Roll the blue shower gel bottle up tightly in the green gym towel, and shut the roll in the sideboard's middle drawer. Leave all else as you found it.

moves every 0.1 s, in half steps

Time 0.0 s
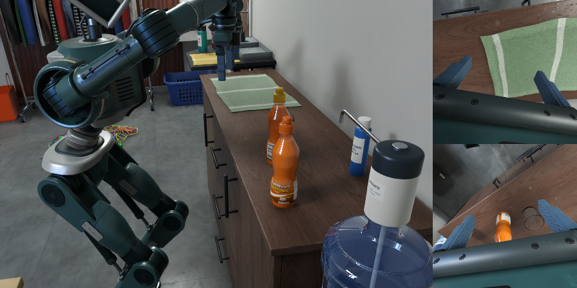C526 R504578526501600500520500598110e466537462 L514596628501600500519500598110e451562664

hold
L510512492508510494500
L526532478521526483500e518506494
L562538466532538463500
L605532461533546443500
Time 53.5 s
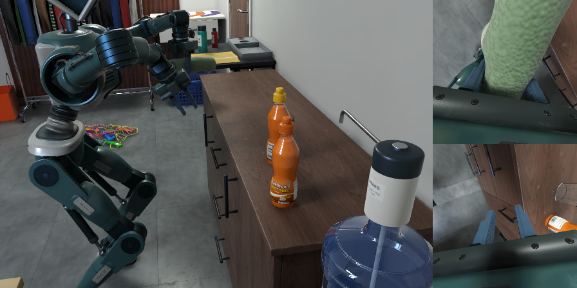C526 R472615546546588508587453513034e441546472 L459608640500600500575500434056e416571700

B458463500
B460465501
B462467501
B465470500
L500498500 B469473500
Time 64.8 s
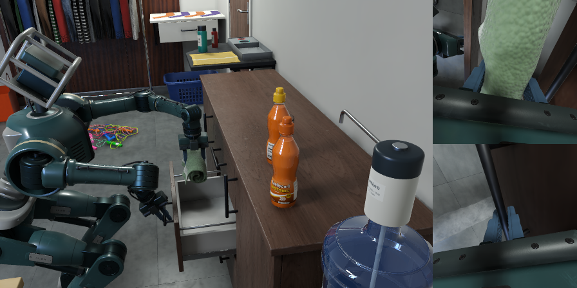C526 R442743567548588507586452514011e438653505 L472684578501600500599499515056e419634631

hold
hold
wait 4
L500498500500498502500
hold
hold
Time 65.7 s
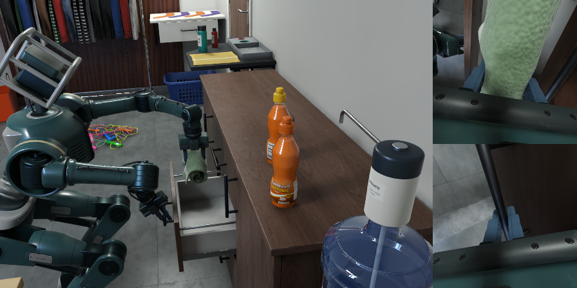C526 R442743567548588507586452514011e438653505 L472684578500600500599500516056e419635631

hold
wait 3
L503540496
L507584493
L509608491
L509602491
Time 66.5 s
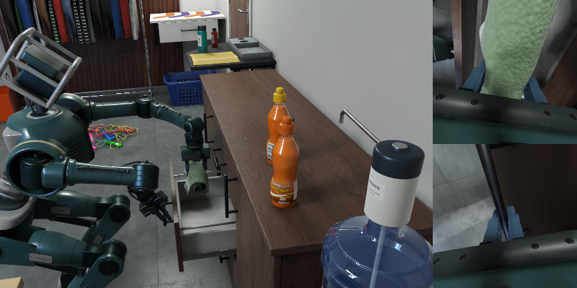C526 R442743567548588507586452514011e438653505 L473696577499600500599501516056e419642628

L509602491
L509600493
L509600497
L509600497
L508600499e498544463
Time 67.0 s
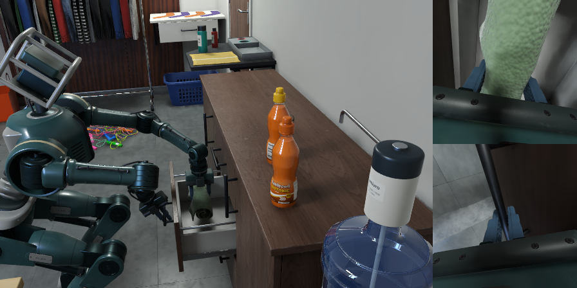C526 R442743567548587507586452514011e438653505 L476727575499600500599501516056e419657621

L508598501e496542459
L508596501500498500500e494546450
L504592501e490548446
L494576499e490538460
L484556498
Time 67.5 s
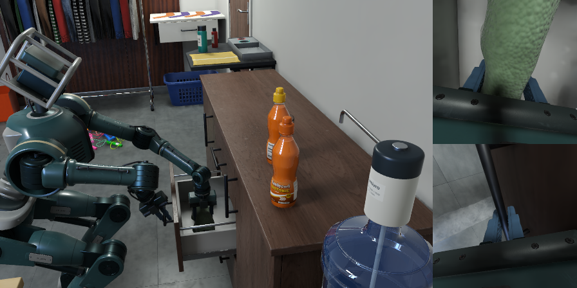C526 R442743567548587507586452514011e438653505 L477752575499600500599501516056e417668609

L478540497
L476530496
L484520500
L488514500
L490514500
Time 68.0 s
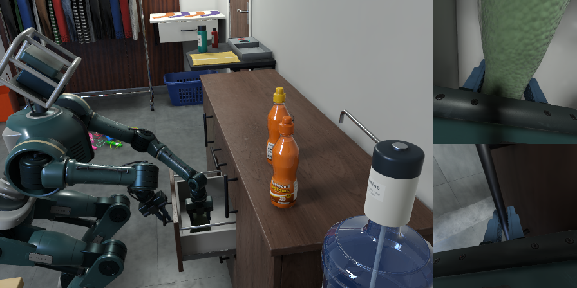C526 R441743567548587507586452514011e438653505 L474757574501600500599499516056e415671610

hold
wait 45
L492516501500500502528
hold
hold
hold
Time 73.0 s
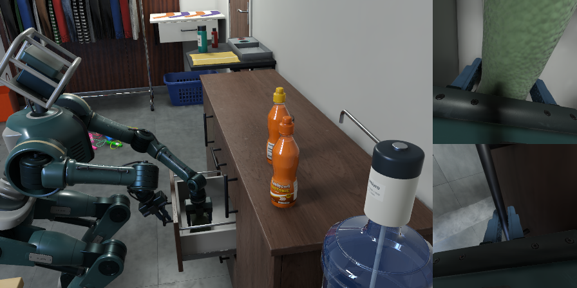C526 R441743567548588507586452514011e438653505 L473758574501600500599499516081e415672610

hold
L498506502
L498502502
L498480502
L498452502
L502424502500500502500
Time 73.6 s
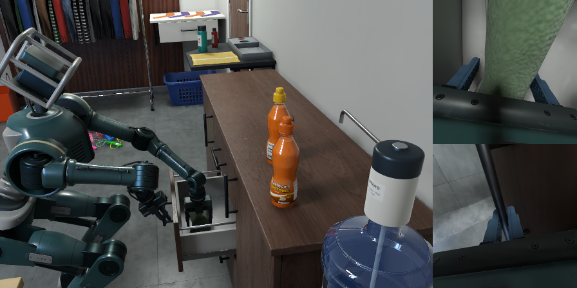C526 R441743567548588507586452514011e438653505 L473753574500600500599500516084e416669614

L502410500
L502400500e515446537
L500392500
L500388500
L500386500
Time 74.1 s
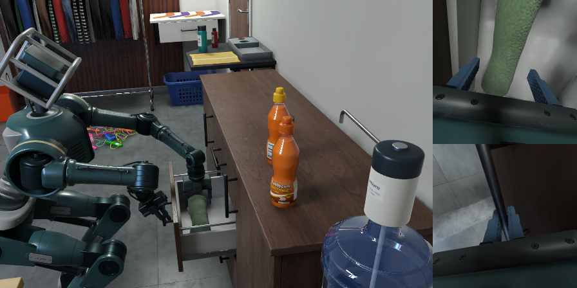C526 R441743567548588507587452514011e438653505 L473727574500600500599500516084e418656624

L502386500
L502394500e506444513
L500430500
hold
L500500500
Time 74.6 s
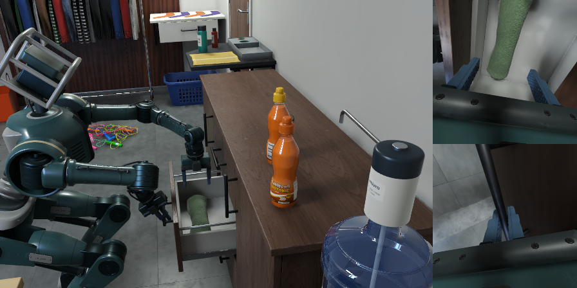C526 R441743567548588507587452514011e438653505 L473705574500600500599500516084e420645627

hold
hold
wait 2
L498502498
hold
hold
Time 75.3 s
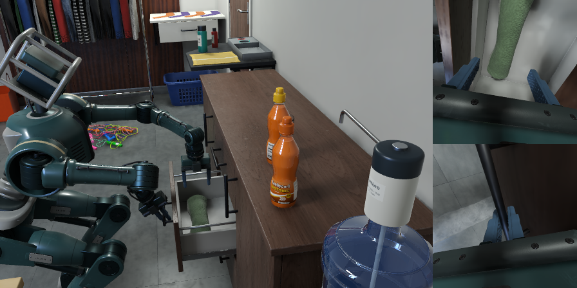C526 R441743567548588507587452514011e438653505 L473706574499600500599501516084e420646627

hold
R502504502 L488466528
R519504505 L475432557
R549504510 L471414572
R583502515 L469418572
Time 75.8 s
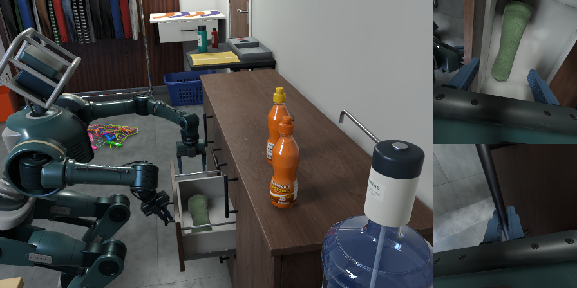C526 R443743567545589507588454514012e438653504 L469695583500600500599500516084e416641637

R609502517 L466424574
R611502517 L466430578e457462568
R611502517 L463438581
R609502517 L460444587
R609500517 L458454591
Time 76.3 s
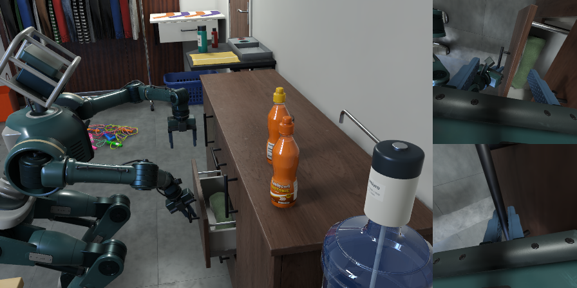C526 R470743571546589507588454514012e438652505 L458675607500600500599500516084e404633655

R605500516500500498500 L455456592
R601500516 L455460592
R595500515 L458464587
R583500513 L473480557
R569500511
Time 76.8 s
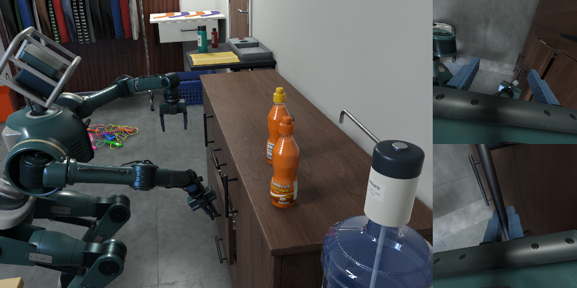C526 R491743575545589507588454514011e435657513 L448667626500600500599500516084e389631668

R559500509
R553500508
R540500506
R526498504
R516494500
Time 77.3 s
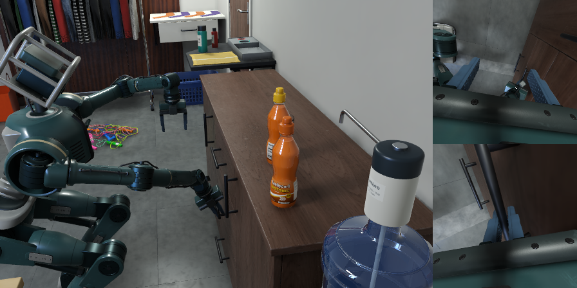C526 R497744576545589507588454514012e431661519 L448667626499600500599501516084e389631668

R505492497 L500500500
R503492496
hold
hold
hold
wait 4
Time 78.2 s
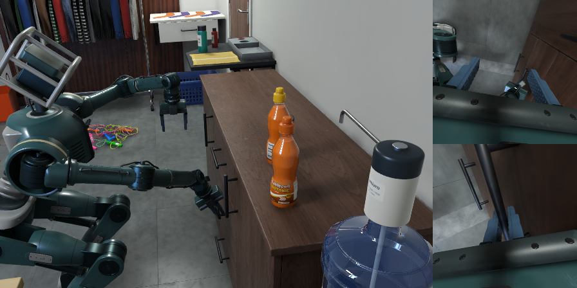C526 R497744576546588507587453514011e432661518 L448667626499600500599501516084e389630668

R503492496500500500520
hold
hold
L500500500
hold
hold
